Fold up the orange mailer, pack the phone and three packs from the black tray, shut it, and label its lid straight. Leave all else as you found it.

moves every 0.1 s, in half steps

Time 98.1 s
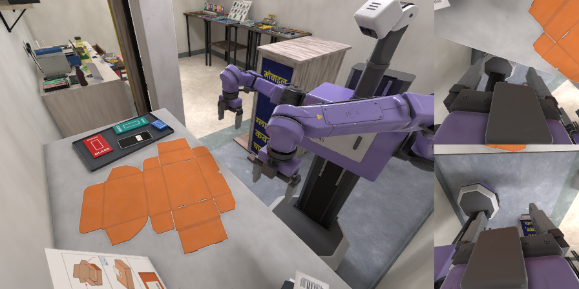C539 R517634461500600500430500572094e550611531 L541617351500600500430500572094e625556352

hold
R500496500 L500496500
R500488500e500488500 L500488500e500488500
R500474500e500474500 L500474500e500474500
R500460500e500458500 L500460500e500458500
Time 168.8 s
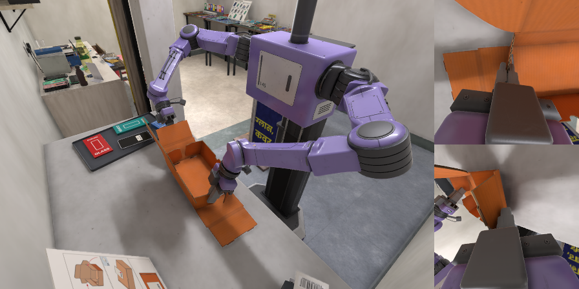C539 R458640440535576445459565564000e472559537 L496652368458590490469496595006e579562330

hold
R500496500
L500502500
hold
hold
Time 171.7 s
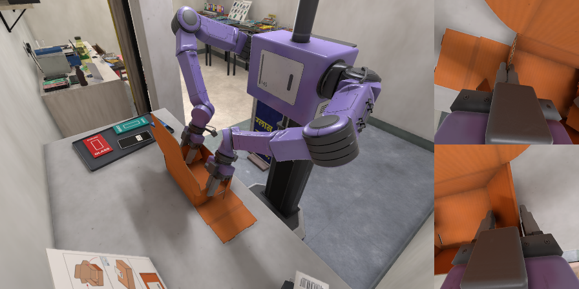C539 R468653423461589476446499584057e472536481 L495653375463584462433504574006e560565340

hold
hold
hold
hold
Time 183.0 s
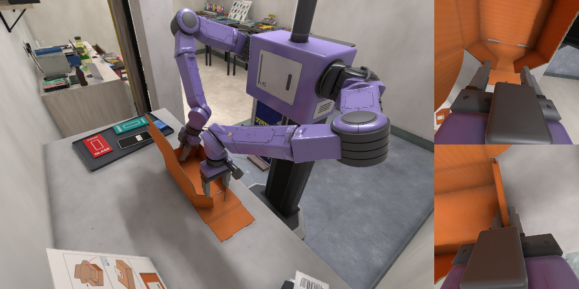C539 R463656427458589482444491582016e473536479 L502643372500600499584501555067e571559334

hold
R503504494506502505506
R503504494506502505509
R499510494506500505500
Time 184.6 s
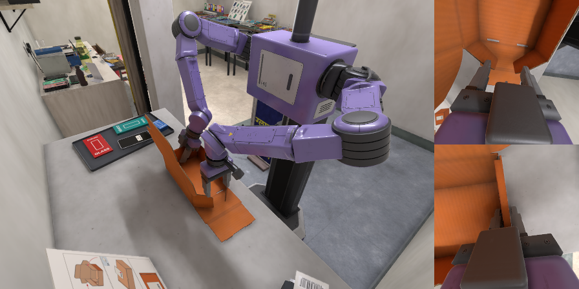C539 R463659428456589487443484580022e474538475 L502643372500600500584500555067e571559334

R492526497503504508510
R492526497503504508506
hold
hold
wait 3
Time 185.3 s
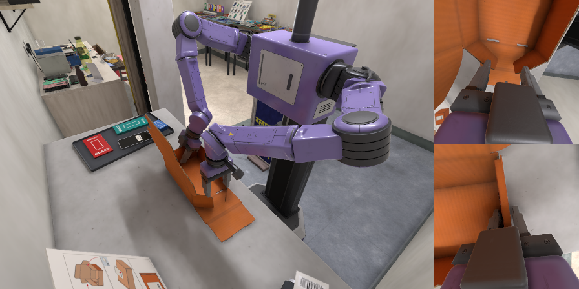C539 R463659428456589488443483580028e474538475 L502643372500600500584500555067e571559334

R492526495 L498504500
L496494502500498500500
R495522493496504504500 L494484503
R497516490486504497500 L491474505500496500500
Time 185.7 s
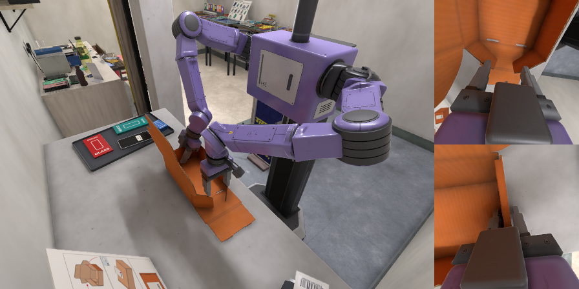C539 R463659428456589487443483580028e474538475 L503642373500600500583500555067e570559334

R499510486479504492500 L497474494
R502504484473502489500 L508482479
R499502486477502492500 L513492473
L510498479
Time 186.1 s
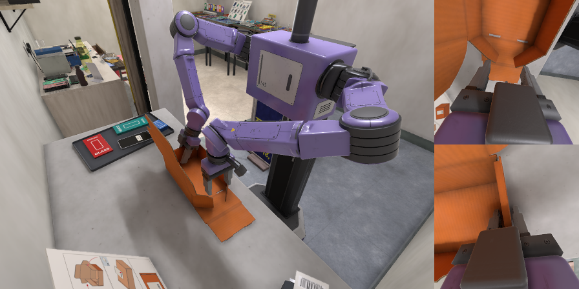C539 R464658426463590476443498582028e471539482 L504639370500600500583500557067e573556333

L505500490
hold
R496506498
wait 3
L496504500
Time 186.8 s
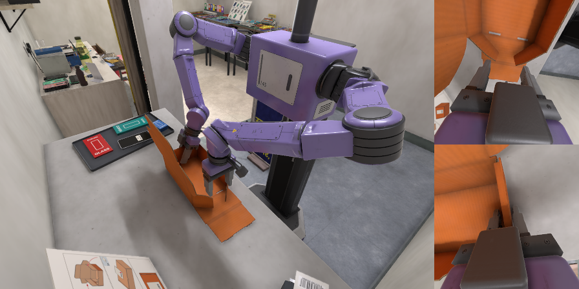C539 R464658425463589475443499582028e470539483 L504638370500600500583500556067e574556333

L496504498
hold
hold
hold
R496506498498500500497 L500534496500500500527e500522498
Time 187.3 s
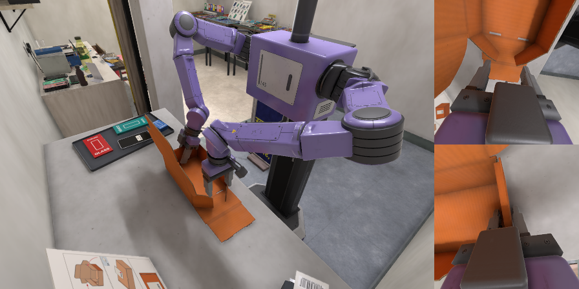C539 R463658425463589475443499582028e470539483 L504639370500600500583500556067e574556333

L503566494e498538498
R496506500500500500497 L500596498e486552503
L493598505e477552510
R496506498500500502497 L485598529
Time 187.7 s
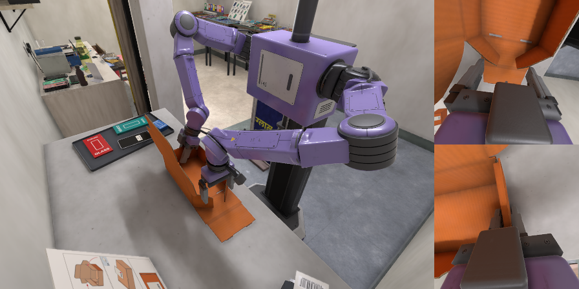C539 R464658426463589475443500582022e470539483 L504648369501600502583498556094e572562333

R496502498500500500500e500504500 L487472493500500504500e506486497
R496502498498500500497e500498500
Re498502502
R502502500500500502497 L506478497500500500500
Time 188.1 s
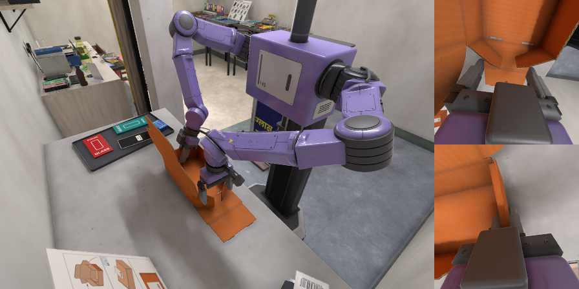C539 R463658426463590475444500583017e471538483 L503645369500600501583500556094e573560333

R500502498
R498502498500500500497 L498500500
L508502499498498498500
R498502500500500500497 L518506496498496498500
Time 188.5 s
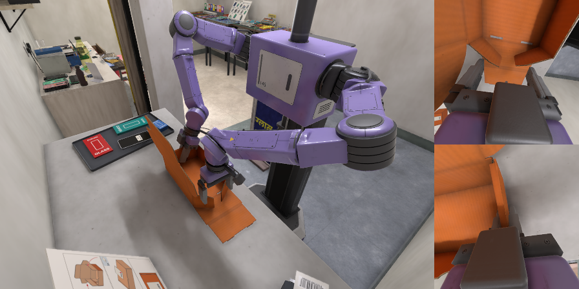C539 R463658425463590475443500582014e471538483 L503644369500600501583500556094e573560333

L518536498
L508574503498496500500e488534503
R498502500500500500497 L490580521e468542515
L470554539e452532523
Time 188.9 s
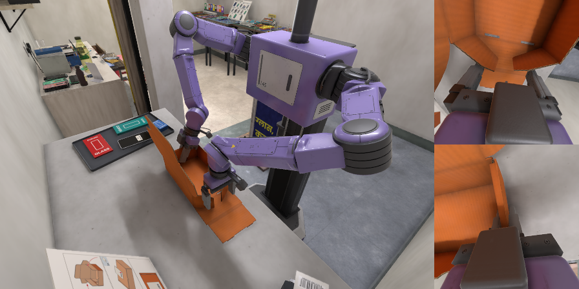C539 R463658425464590475443500582014e471539483 L505653369501600500581499558094e572563333

L455522554e443518531
R500502500 L450506563
L447502565
L445500567
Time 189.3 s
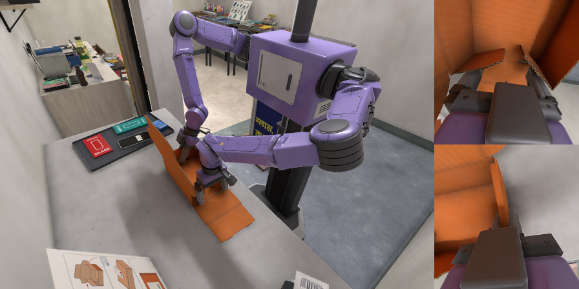C539 R463658426463590475443499582014e470538483 L498656376501600499581500558094e562566339

L450500561
L459500550e461510532
L479500534e474510522
L496500522
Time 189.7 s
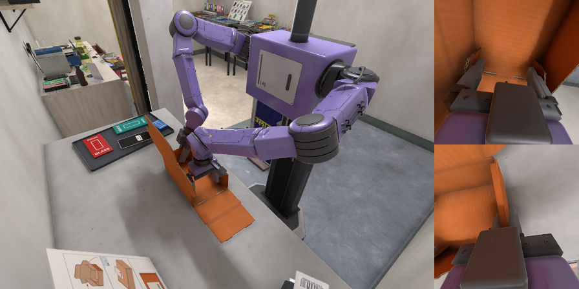C539 R463658426464590475443500582014e471538483 L491656386501600500581500558094e554567345

L507498513
L513498509
L519500494
L527500474
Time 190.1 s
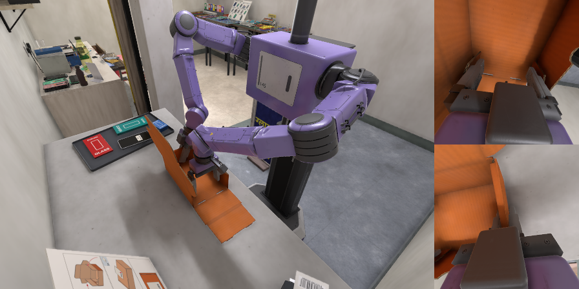C539 R463658426464590475443500582014e471539483 L492655389500600500581500559094e554566345

L537500447
L547496426e565494454
L555490413e579492447
L557486409e585492450
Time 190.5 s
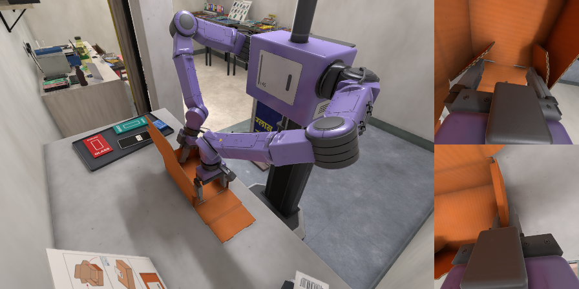C539 R463658425464590475443500582014e471538483 L499655378500600500581500559094e563565338

L545488430
L526490458
hold
hold
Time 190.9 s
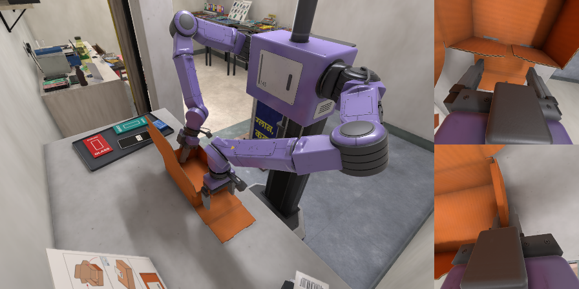C539 R463658425464590475443500582014e471539483 L505653369500600500581500558094e572564333

hold
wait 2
L500500500
hold
hold
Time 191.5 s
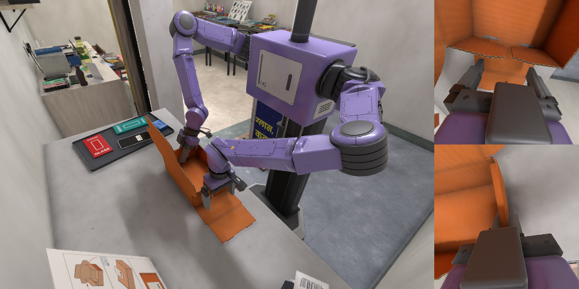C539 R463658425464590475443500582014e471538483 L505653369500600500581500558094e572564333

R500502500500500502493 L502500500500500500460
R500502500500500502493 L500500500500500500460
R500502500500500502493 L500500500500500500460
L500500500500500500460
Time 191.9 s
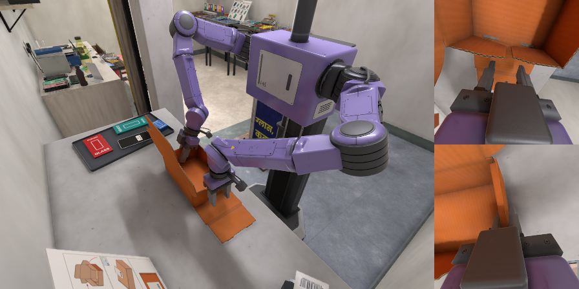C539 R463658425464590475443500582013e471538483 L505653369500600500581500558033e572564333

L500500500500500500466
hold
L502496496500496500500
L509486487500486500500
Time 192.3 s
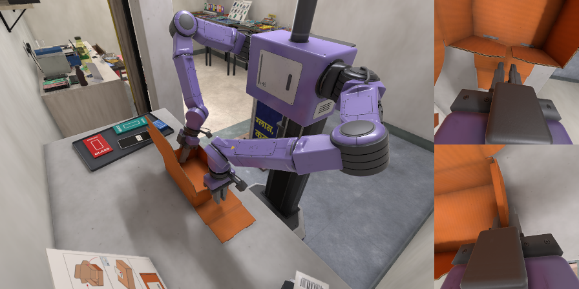C539 R463658425464590475443500582013e471538483 L505653369500600500580500559014e572563333

L516472475500472500500
L526460464502456500500
L530456457504444498500
L533462453510438499500e564480480
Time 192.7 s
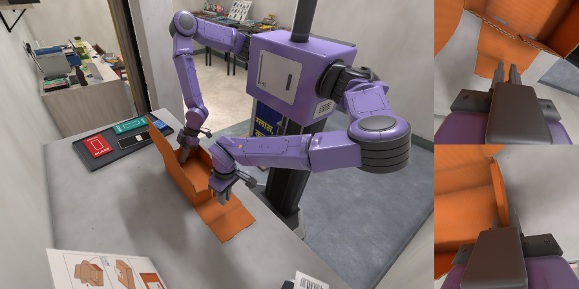C539 R463658425464590475443500582013e471538483 L509647363500600501563499577014e578559331

R498502500 L531472455516438498500e564494482
R496502502496500500500 L528482457522438498500e564506484
R493502505494500497500 L526490460526440499500
R489502507490500495500 L524498462528442499500
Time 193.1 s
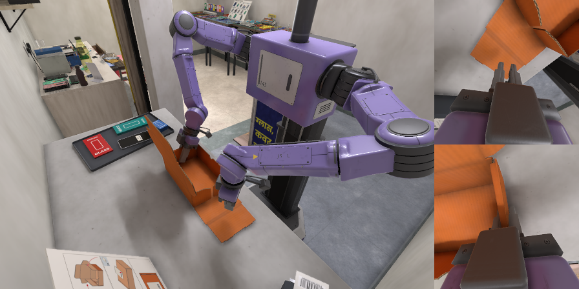C539 R463658426465590474443502582013e470539484 L514643356498599514533488594014e589559328

R485502511488500495500 L522502464530442501500
R483502510489500493500 L522506464532444501500
R483502512489500493500 L521508466534444501500
R483502510487500493500 L519510466534444501500
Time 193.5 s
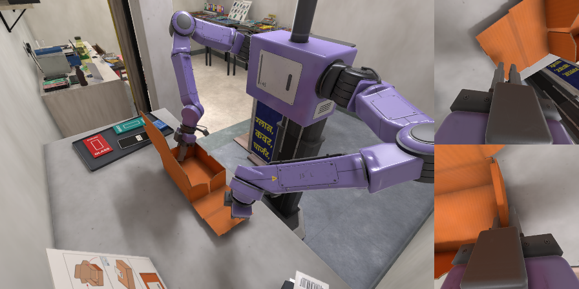C539 R460658427468589468443509582013e468540491 L517644350491595530502470595014e599561327

R485502511489500493500 L519510466534444501500
R485502509490500495500 L519510466534444501500
R489502507492500495500 L519510466536446503500
L519512466536446503500
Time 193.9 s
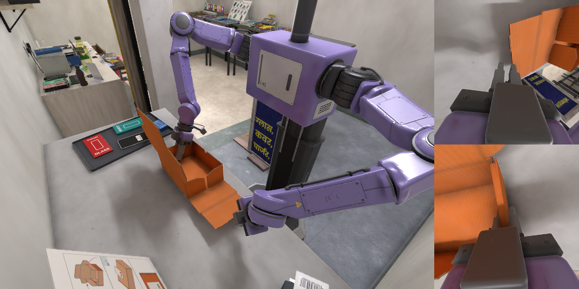C539 R458658429472589464444515581013e467541497 L521646344478587543473452583014e608563327

R496502502 L519510466534448503500
L515508471528454501500
L512506479520466500500
L505504488512480501500
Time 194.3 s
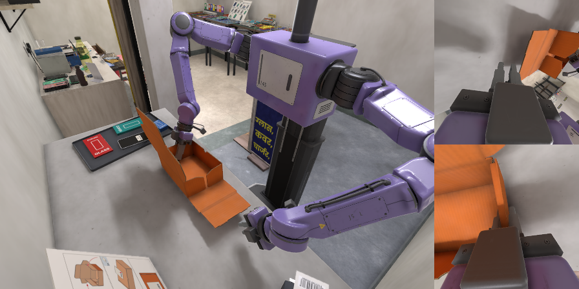C539 R458658429472589463444516581013e467542498 L523647340466580550455440566014e615566328

hold
L500502498
hold
hold
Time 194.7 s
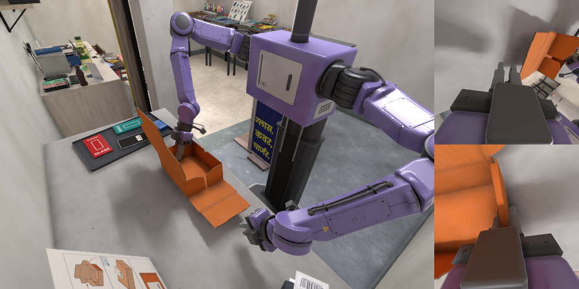C539 R458658429472589463444516581013e467542498 L523648339464579550454439564014e616566328

L489504511500500500486e492508499
L480512520500502500500
L469522533
L464532539
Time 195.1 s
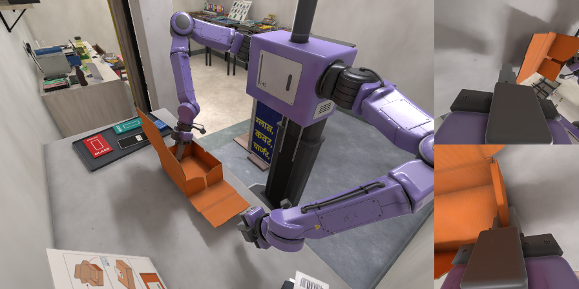C539 R458658429472589463444516581013e467542498 L520650343465579550455439565000e613567327

L464542543500502500500
L468546541
L477518534504500502500
L481484526506500505500
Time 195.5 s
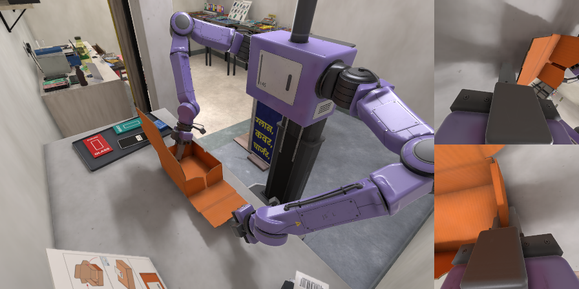C539 R458658429472589463444516581013e467542498 L515655349465578551455438564000e606569327

L484460521511500507500
L482456522515500511500
L479458528519500512500
L477458534519500514500
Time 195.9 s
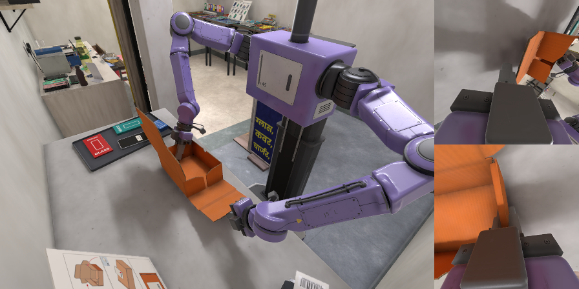C539 R458658429472589463444516581013e467542498 L512648353460572557459430559000e607569327

L474454536515500510500
L474452536
L472450539504500502500e494494499
L472454541
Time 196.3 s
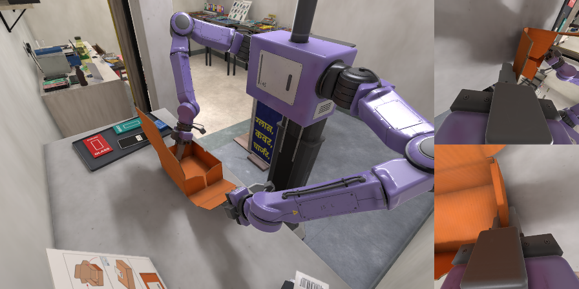C539 R458658429472589463444516581013e467542499 L509641358458567561461426555000e607568327

R500502498506500505500 L474470536
R500502498513500509500 L479488526498500500500
R500502496517500512500 L484504519492500495500
R500502496517500514500 L489512515483500488500
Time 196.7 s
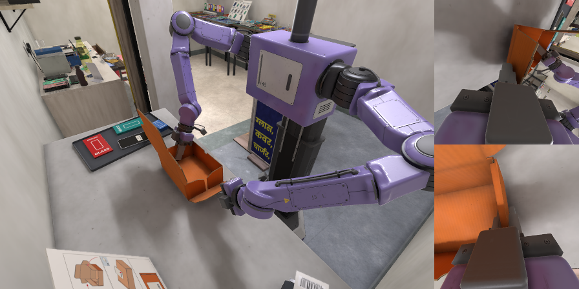C539 R458658429468589468444509582013e468540494 L505638364459569560460428557000e604567327

R500502498515500511500 L489508515477500486500
R500502498513500509500 L491500513477500484500
R500502500509500507500 L493496509483500488500
hold
